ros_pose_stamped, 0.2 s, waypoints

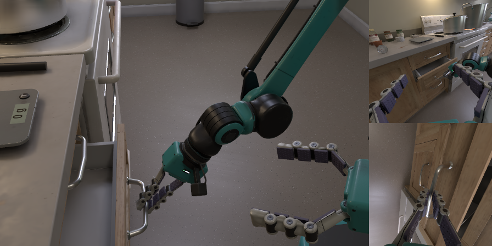R 760 3 659, 62 2 -78, 78 -1 62, 11. L 591 237 931, 81 -54 -22, -53 -84 10, 116. Camera 752 626 1322, -10 -81 -58, -99 12 0
right_pose: {position: {x: 0.7597, y: 0.0033, z: 0.6589}, orientation: {x: 0.668, y: 0.668, z: 0.238, w: 0.226}}
right_gripper: {position: 0.0107}
left_pose: {position: {x: 0.5909, y: 0.2374, z: 0.9305}, orientation: {x: 0.760, y: -0.187, z: 0.587, w: 0.208}}
left_gripper: {position: 0.1160}

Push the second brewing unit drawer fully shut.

right_pose: {position: {x: 0.8224, y: 0.0039, z: 0.6590}, orientation: {x: 0.656, y: 0.668, z: 0.262, w: 0.236}}
right_gripper: {position: 0.0000}
left_pose: {position: {x: 0.5912, y: 0.2373, z: 0.9304}, orientation: {x: 0.760, y: -0.187, z: 0.587, w: 0.208}}
